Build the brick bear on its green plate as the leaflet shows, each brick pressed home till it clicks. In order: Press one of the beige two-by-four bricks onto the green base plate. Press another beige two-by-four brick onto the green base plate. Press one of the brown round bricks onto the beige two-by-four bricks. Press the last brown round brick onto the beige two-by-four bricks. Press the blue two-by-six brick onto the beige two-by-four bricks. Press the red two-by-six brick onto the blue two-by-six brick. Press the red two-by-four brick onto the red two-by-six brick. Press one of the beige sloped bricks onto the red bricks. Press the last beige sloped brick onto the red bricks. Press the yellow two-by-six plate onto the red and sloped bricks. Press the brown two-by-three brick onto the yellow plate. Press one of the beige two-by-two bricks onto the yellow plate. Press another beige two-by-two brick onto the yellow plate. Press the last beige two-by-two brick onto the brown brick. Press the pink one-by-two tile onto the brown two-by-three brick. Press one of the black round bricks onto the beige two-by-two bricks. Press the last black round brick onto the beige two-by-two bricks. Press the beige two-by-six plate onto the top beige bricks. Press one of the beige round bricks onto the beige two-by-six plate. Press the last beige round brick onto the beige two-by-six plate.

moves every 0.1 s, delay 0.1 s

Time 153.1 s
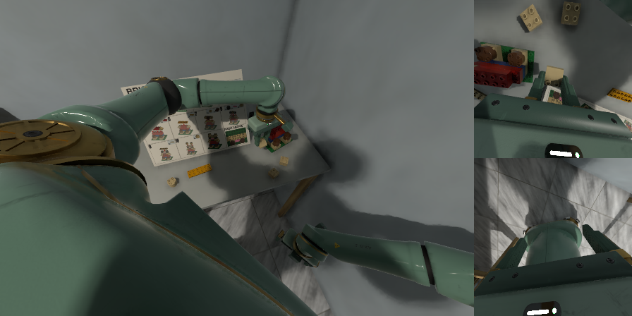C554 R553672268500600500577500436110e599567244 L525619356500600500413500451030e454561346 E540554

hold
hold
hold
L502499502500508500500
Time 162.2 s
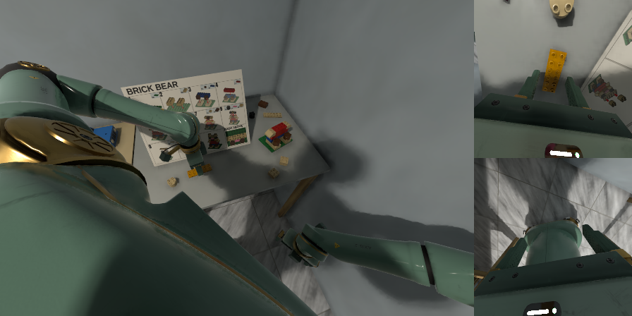C554 R553672269500600500577500436110e599567244 L463634335500600499460501592051e400545327 E540554

L500505499501500500500
L500504499
hold
L500501500
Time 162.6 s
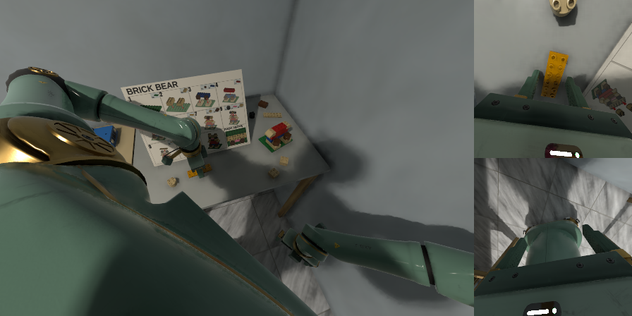C554 R553672269500600500577500436110e599567244 L463638335500600500460500592051e401547327 E540554

hold
L500500500500500500460
L500499500500500500460
L500499500500500500460
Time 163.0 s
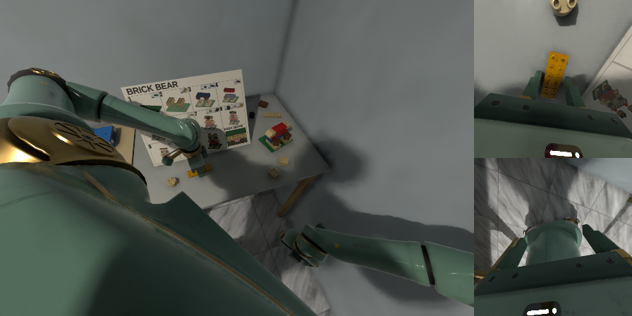C554 R553672268500600500577500436110e599567244 L463638335500600500460500592031e401548327 E540554

L500499500500500500490
L500500500500500500490
L500500500500500500490
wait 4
L500485499
L502471501
